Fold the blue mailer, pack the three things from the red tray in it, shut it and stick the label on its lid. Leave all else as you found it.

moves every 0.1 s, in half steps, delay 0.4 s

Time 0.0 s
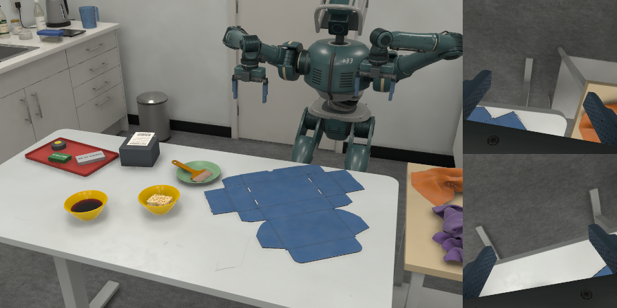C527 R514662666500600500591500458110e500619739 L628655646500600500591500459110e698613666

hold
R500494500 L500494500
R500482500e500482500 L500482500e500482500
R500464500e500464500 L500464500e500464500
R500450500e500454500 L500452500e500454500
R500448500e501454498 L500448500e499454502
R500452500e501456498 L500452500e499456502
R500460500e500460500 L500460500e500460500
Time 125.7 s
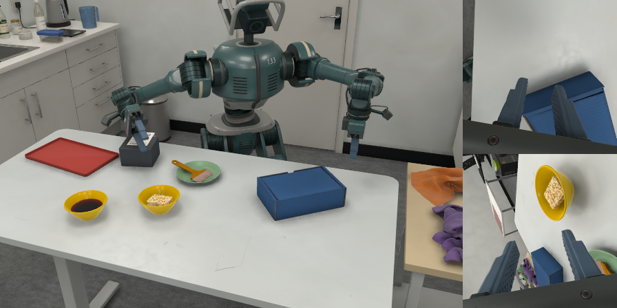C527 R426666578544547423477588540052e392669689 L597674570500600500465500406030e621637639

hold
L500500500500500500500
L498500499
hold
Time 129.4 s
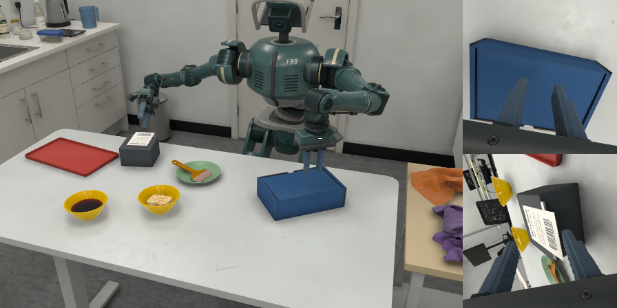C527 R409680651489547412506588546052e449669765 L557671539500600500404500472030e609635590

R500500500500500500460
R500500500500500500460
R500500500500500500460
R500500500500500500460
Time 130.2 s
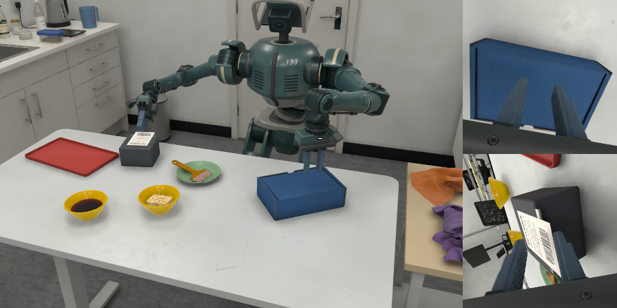C527 R408684647489547412506588546028e445668763 L557671539500600500404500472030e609635590

R500494503
R502460510494500500500
R503420518486500501500e519512509
R502400523482500503500e519518506
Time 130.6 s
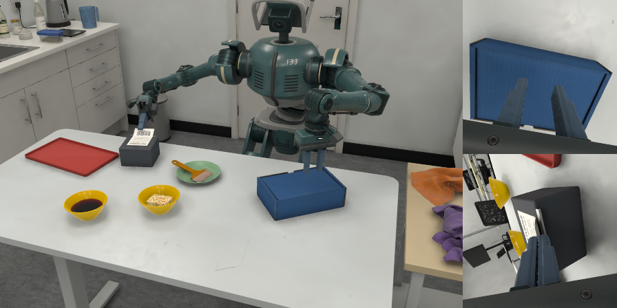C527 R408684646489547412506588546000e445668763 L557671539500600500404500472030e609635590

R501406520482500503500e513514503
R502440513
R502478504494498500500
hold
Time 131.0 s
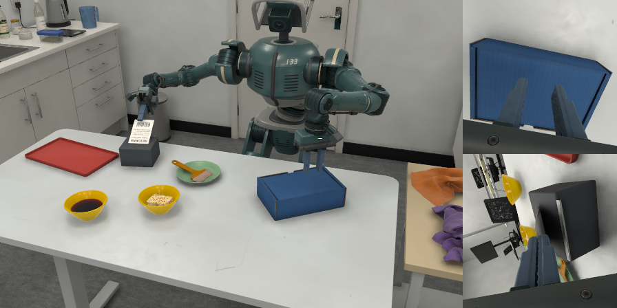C527 R409672649488541409505591540000e447669764 L557671539500600500404500472030e609635590

hold
R518500460500498500500
R538500422500494500500e445466469
R548502401502492501500e430456456
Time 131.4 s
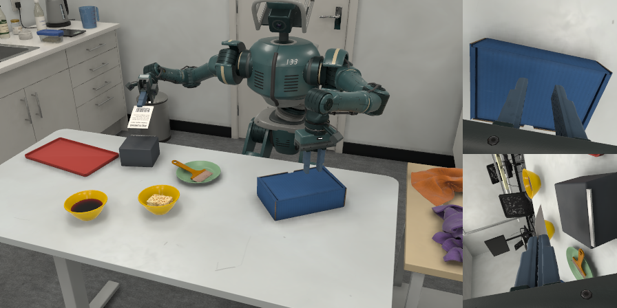C527 R409662651489534407504594534000e448671764 L557671539500600500404500472030e609635590

R547502406500494500500e428440451
R551500407500492500500e424412448
R557502409501492498500e426398433
R566502414501492498500e435402425
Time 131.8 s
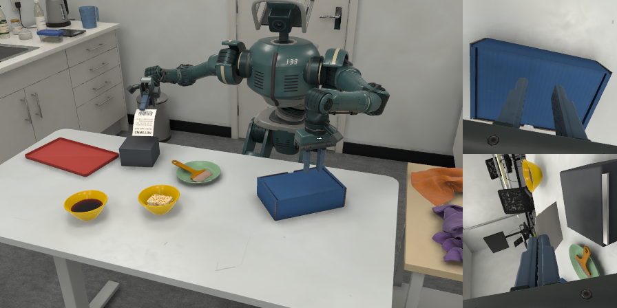C527 R414662641491534406503594534000e443667761 L557671539500600500404500472030e609635590

R575500422500492500500e448416416
R583502429500490500500e458430411
R583500434501492498500e467444406 Le501502498
R585502436501492498500e474462401 Le501502498
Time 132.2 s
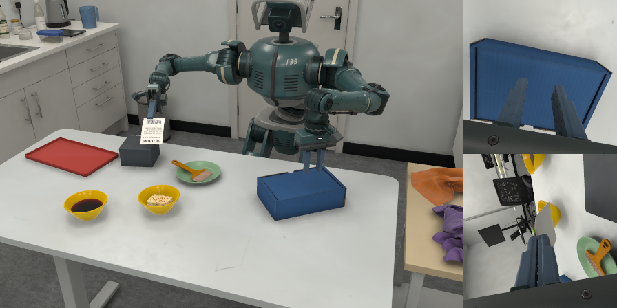C527 R425662621496535406501594535000e427651749 L557671539500600500404500472030e609635590

R587500435501492498500e480486398
R586500437500492500500e487500399
R586500440500492500500e494512400
R593500448500492500500e500526402
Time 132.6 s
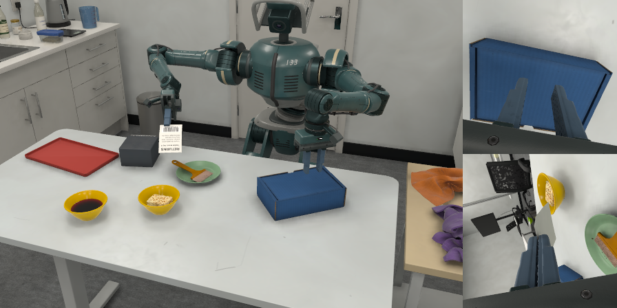C527 R442663606502536407499593536000e418635730 L557671539500600500404500472030e609635590

R599500459500492500500e509538407 Le500502500
R601500468500492500500e516550411
R603500475500494500500e525558410
R605500479500494500500e532560411
